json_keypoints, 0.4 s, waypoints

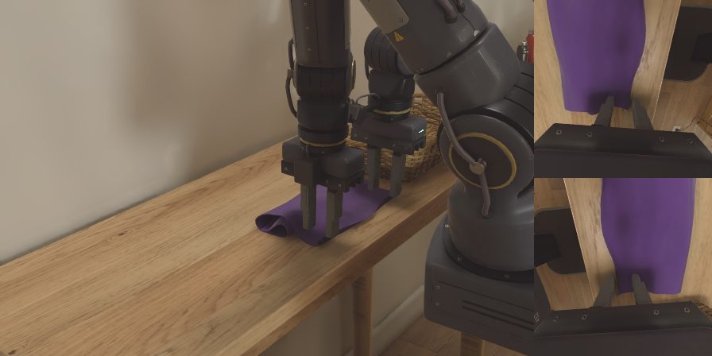R 335 -29 26, 6 0 -100, 100 -1 6, 30. L 336 150 28, 5 0 -100, -100 1 -5, 30. Base. Camera -180 867 452, 60 -71 -37, -77 -63 -5
{"right": {"points": [328.3, -28.6, 146.2, 309.9, -28.6, 25.0, 360.1, -29.1, 27.8]}, "left": {"points": [330.0, 150.4, 147.4, 311.4, 150.2, 26.2, 361.4, 149.7, 28.9]}, "base": [0.0, 0.0, 0.000]}

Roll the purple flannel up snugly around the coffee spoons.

{"right": {"points": [346.5, -28.0, 178.0, 304.5, -27.6, 56.9, 394.7, -28.5, 59.2]}, "left": {"points": [347.8, 150.2, 179.3, 306.3, 149.7, 58.0, 396.4, 148.9, 60.7]}, "base": [0.2, 0.0, 0.000]}
